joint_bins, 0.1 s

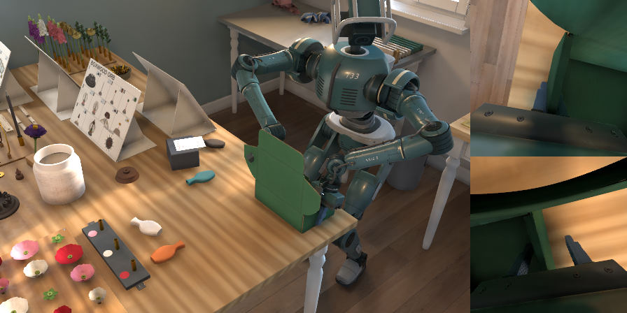R joints 100 8 -118 84 -80 64 -102, 479 -1 31, 8 0 -100, -9 -100 -1, 64. L joints 100 50 -121 107 72 -55 59, 497 232 20, 32 -3 -95, -10 -99 0, 9. Torso joints 298. Base. Camera 1521 891 1109, -57 -59 -57, -72 70 0

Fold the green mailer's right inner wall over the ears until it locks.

128 127 127 129 125 126 131 56 128 128 128 128 128 128 128 0 128 128 128 128
